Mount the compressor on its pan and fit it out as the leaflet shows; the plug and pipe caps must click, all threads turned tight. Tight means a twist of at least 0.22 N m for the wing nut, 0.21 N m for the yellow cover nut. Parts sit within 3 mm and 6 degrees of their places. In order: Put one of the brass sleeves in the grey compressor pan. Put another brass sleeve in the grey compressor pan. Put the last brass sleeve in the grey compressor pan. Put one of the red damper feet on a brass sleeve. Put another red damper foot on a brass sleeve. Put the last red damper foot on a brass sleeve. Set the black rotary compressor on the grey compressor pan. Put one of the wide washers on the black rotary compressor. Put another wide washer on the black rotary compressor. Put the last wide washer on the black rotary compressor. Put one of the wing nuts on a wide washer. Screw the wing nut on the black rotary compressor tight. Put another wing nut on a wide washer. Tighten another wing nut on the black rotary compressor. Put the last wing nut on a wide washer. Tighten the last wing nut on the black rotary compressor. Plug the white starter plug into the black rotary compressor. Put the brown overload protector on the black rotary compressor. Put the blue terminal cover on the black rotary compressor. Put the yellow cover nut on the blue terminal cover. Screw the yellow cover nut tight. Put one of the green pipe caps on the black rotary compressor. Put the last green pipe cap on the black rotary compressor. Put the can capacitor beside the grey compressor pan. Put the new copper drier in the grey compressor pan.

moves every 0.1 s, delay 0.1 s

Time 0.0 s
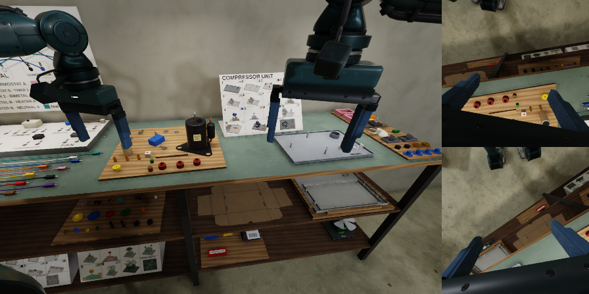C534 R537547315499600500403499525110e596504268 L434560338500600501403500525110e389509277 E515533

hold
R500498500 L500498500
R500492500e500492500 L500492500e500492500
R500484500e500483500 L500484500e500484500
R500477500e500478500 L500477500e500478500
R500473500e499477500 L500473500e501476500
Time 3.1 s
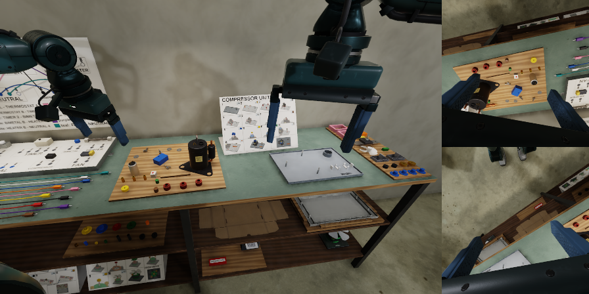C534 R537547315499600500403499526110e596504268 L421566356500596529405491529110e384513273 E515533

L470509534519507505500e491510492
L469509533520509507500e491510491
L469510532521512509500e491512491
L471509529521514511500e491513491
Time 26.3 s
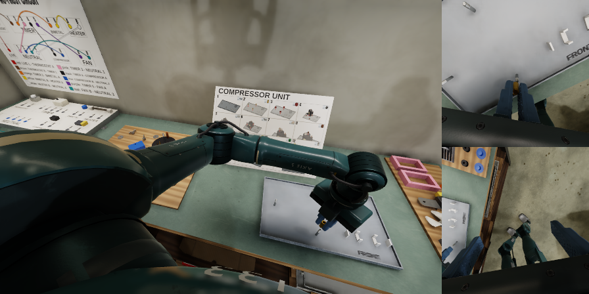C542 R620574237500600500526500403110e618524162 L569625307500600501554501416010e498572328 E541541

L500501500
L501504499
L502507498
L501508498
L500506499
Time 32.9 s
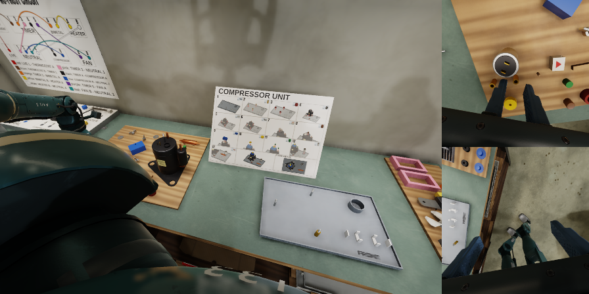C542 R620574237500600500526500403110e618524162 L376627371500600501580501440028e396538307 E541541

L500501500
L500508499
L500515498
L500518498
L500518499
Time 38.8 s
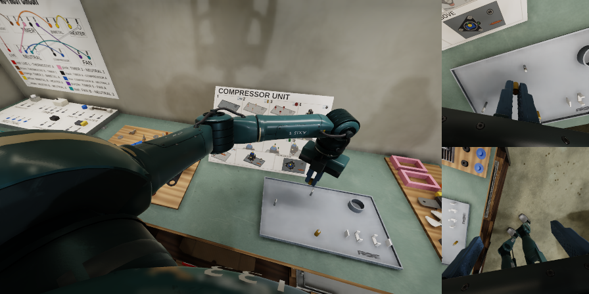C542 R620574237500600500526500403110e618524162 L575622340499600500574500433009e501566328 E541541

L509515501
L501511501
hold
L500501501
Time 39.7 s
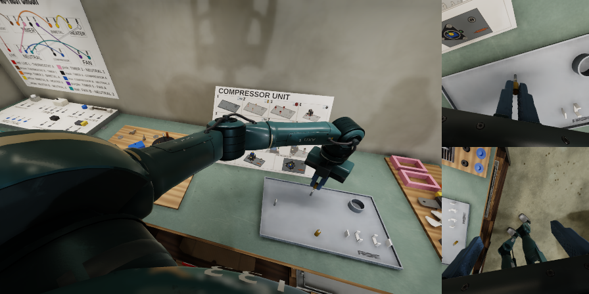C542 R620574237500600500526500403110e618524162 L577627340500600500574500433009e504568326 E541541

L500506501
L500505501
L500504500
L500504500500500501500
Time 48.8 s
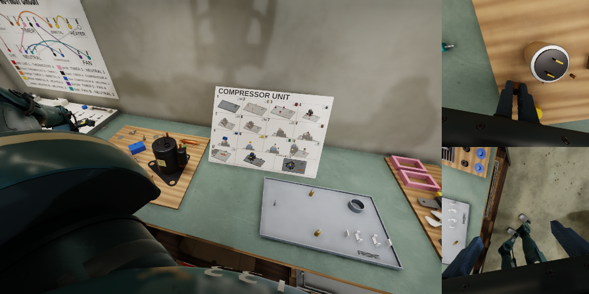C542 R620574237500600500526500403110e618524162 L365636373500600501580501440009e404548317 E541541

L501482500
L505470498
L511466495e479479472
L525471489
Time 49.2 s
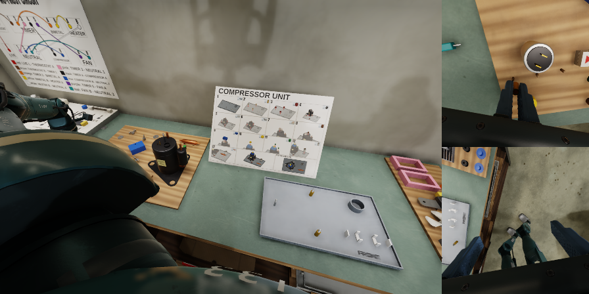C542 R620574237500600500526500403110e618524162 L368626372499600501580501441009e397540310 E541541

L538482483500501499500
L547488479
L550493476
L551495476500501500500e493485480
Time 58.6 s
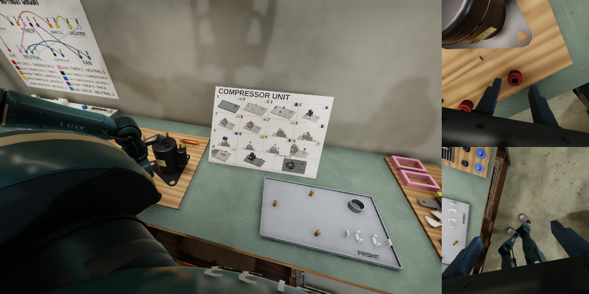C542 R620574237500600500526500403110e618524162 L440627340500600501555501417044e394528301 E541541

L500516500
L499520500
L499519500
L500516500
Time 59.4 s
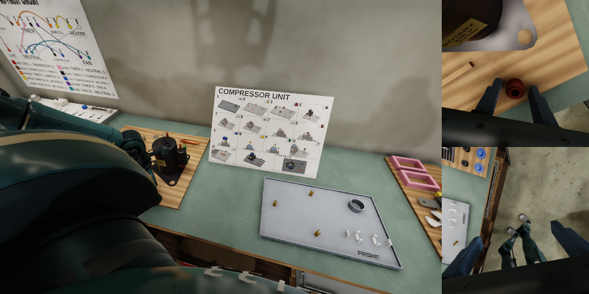C542 R620574237500600500526500403110e618524162 L440637340500600501555501417044e396532306 E541541

L500500500500500500497
hold
L500500500500499500497
hold
L500500500500500500497
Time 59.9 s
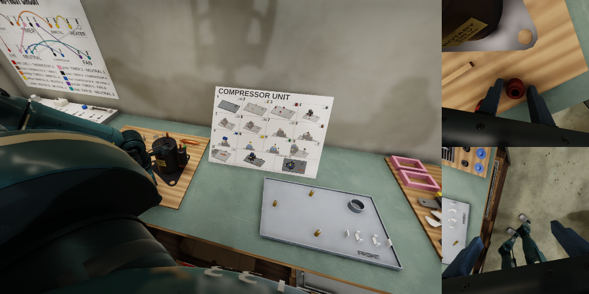C542 R620574237500600500526500403110e618524162 L440637340500600501556501417039e396532306 E541541

hold
L500500500500500500497
hold
L500500500500500500497
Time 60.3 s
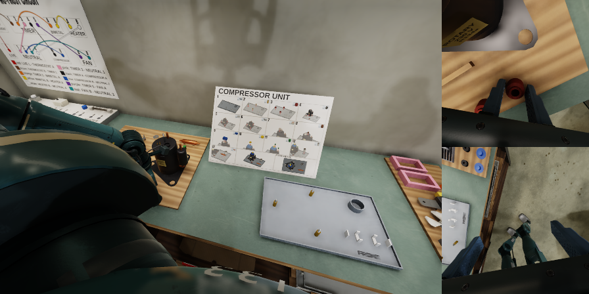C542 R620574237500600500526500403110e618524162 L440637340500600501556501417033e396532306 E541541

hold
L500500500500500500497
hold
L500500500500500500497
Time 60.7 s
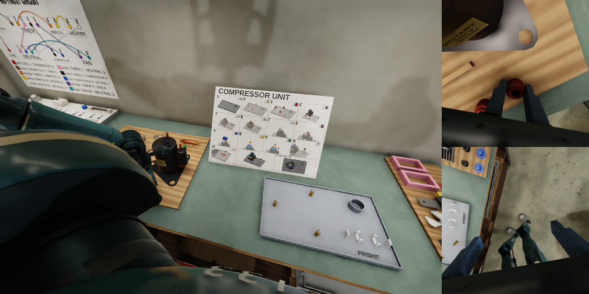C542 R620574237500600500526500403110e618524162 L440637340500600501556501417027e396532306 E541541

hold
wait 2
L500491500
L501480500
L507471498
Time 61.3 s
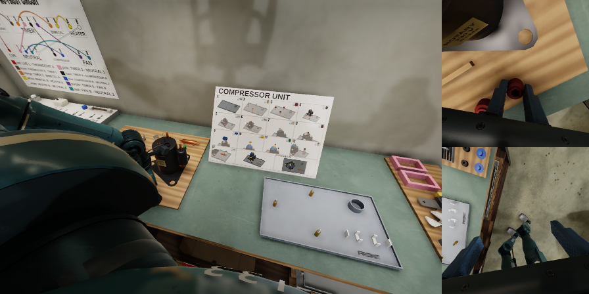C542 R620574237500600500526500403110e618524162 L440635340500600501556501417026e395530304 E541541

L516468495
L531474492
L544482488
L552488486
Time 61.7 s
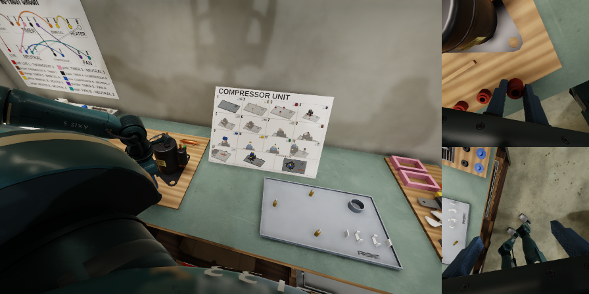C542 R620574237500600500526500403110e618524162 L449623338500600501556501417026e396531305 E541541

L554489486
L554490485500501500500
L553490485
L553490485
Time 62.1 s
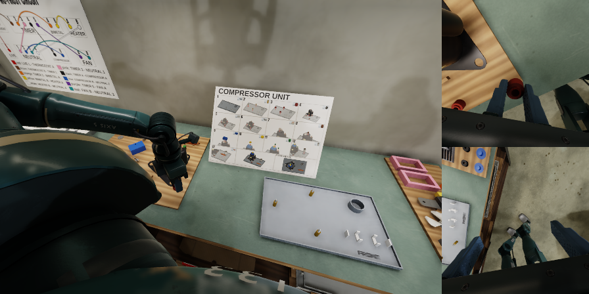C542 R620574237500600500526500403110e618524162 L472619332500600501555501416026e404544318 E541541

L554491486
L554492486e548532533
L554493485
L554493485
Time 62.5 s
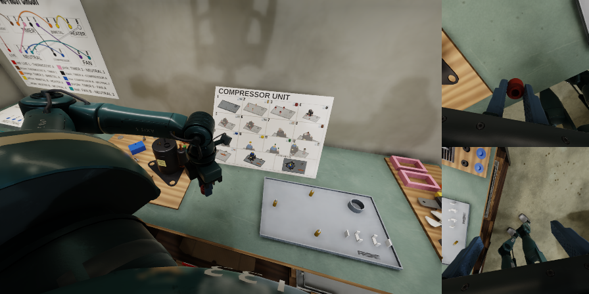C542 R620574237500600500526500403110e618524162 L494615326499600500555501416026e423557332 E541541

L554495485
L554496485
L554497485
L554498485
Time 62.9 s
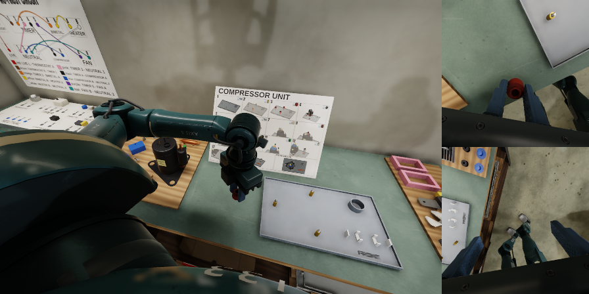C542 R620574237500600500526500403110e618524162 L517613320499600500555501416026e449566339 E541541

L554499485
L554500484500501499500
L555500485
L554500485
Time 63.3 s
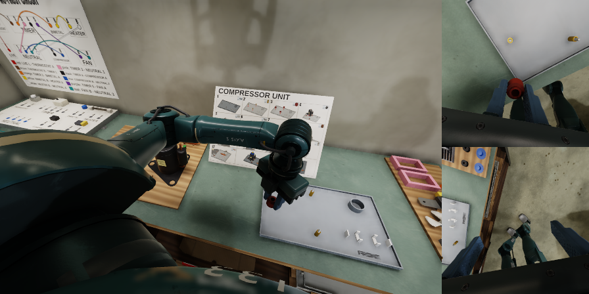C542 R620574237500600500526500403110e618524162 L540613314499600500554500416026e474570337 E541541

L554501485
L553505485
L548510487
L533521491
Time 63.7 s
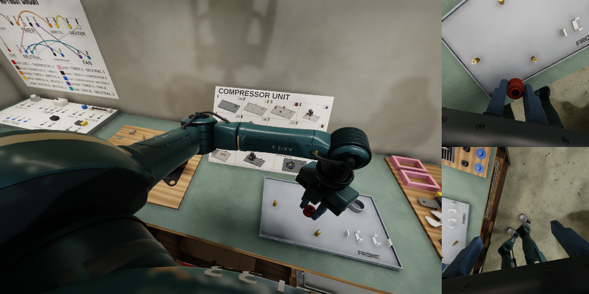C542 R620574237500600500526500403110e618524162 L563614308499600500554501416026e495570330 E541541

L518530496
L506530499
L501521500
L499512500
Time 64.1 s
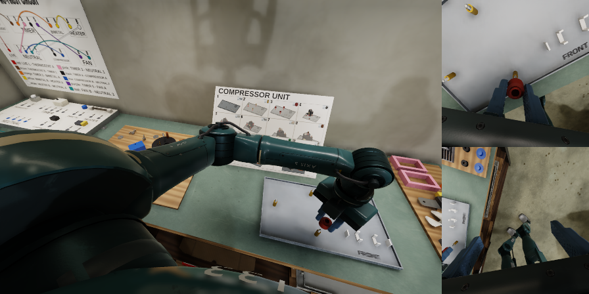C542 R620574237500600500526500403110e618524162 L570625306499600500554501416026e499574326 E541541

hold
hold
hold
L500505500
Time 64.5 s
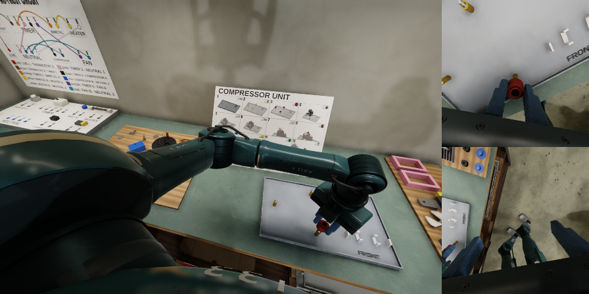C542 R620574237500600500526500403110e618524162 L570627306500600500554500416026e498574327 E541541

L500509500
L500511500
L500510500
L500508500
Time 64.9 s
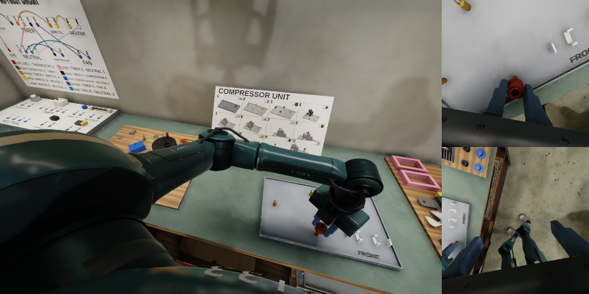C542 R620574237500600500526500403110e618524162 L570631306500600500554500416026e498576326 E541541

L500506500
L500505500
L500504500
L500504500
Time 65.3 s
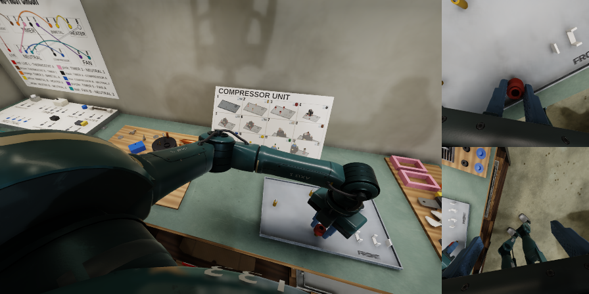C542 R620574237500600500526500403110e618524162 L570633307500600500554500416026e498576326 E541541

hold
hold
L500499500
L500494500
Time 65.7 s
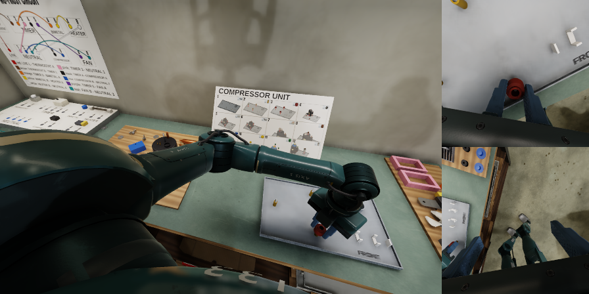C542 R620574237500600500526500403110e618524162 L570632306500600500554500416027e498576326 E541541

L500490500
L500489500
hold
L500500501
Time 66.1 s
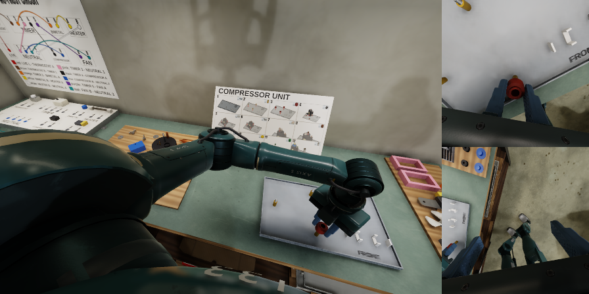C542 R620574237500600500526500403110e618524162 L570629306500600500554500416027e498575326 E541541

hold
hold
hold
L500505499
L499509499
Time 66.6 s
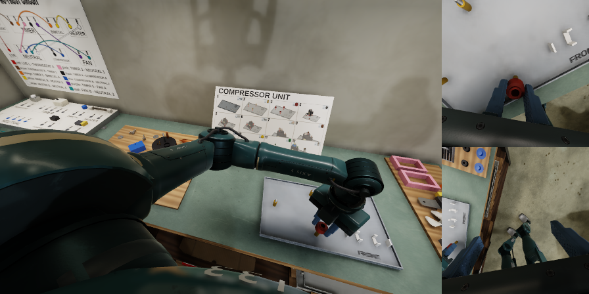C542 R620574237500600500526500403110e618524162 L570630307500600500554500416027e498575326 E541541

L499509499
L500506500
L501505500
L500505500
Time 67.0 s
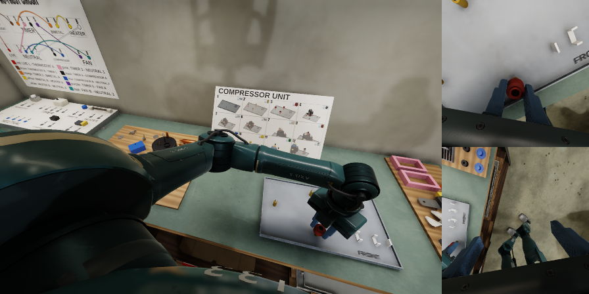C542 R620574237500600500526500403110e618524162 L570633306500600500554500416027e498576326 E541541

hold
L500505500
hold
hold
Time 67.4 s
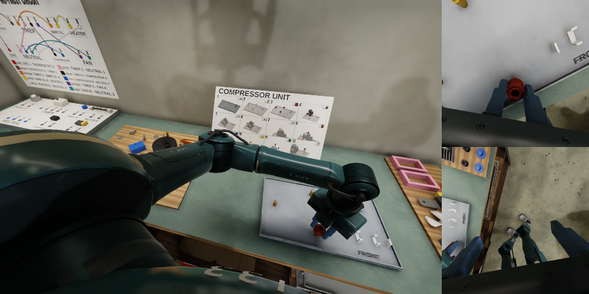C542 R620574237500600500526500403110e618524162 L570633306500600500554500416027e498577326 E541541

L500500500
L500496500
L500491500
L500489500
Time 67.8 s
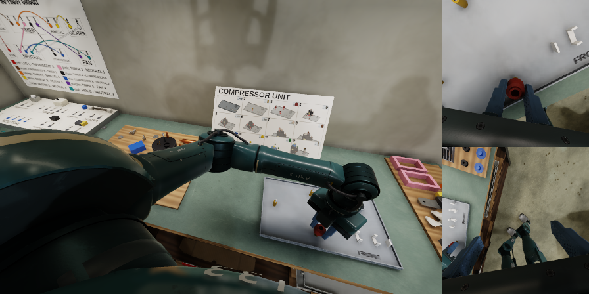C542 R620574237500600500526500403110e618524162 L569632306500600500554500416027e498576326 E541541

hold
L500500500
L500502500
hold
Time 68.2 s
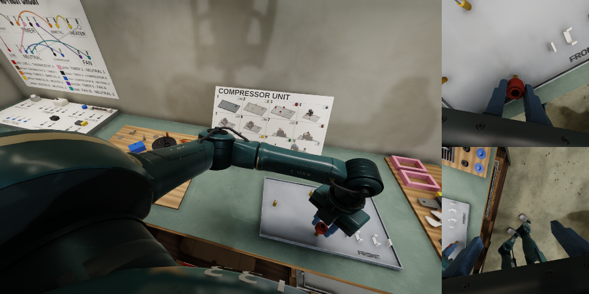C542 R620574237500600500526500403110e618524162 L570630306500600500554500416027e498575326 E541541

hold
L500504500
L501508500
L501508500
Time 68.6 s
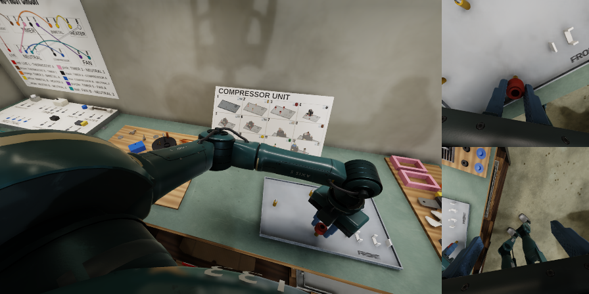C542 R620574237500600500526500403110e618524162 L570631306500600500554500416027e498576326 E541541

L500505500
L500504500
L500505500
hold
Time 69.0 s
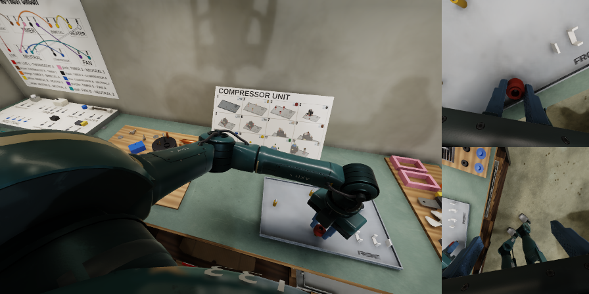C542 R620574237500600500526500403110e618524162 L570634306500600500554500416027e498577325 E541541

hold
hold
L500504500
L500509500
L500511499
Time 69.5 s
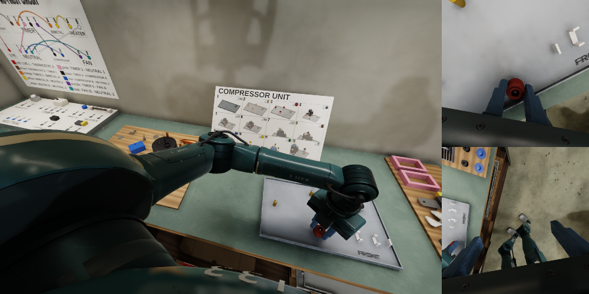C542 R620574237500600500526500403110e618524162 L570635306500600500554500416027e498578325 E541541

L500510499500500500510
hold
hold
hold
